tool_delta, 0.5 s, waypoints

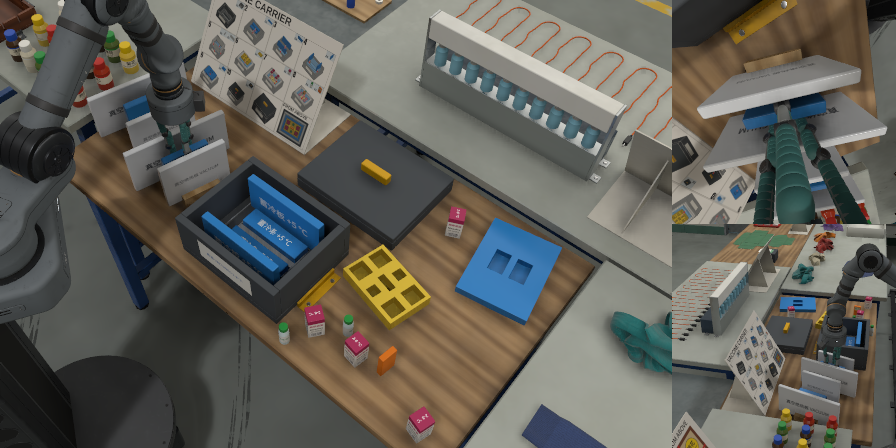R -344 1242 1114, 0 100 0, -44 0 -90, 31. Base. Camera 1345, 1 81 59, 100 -2 0

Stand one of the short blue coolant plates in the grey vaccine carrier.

R510504356500500499492 B500500500
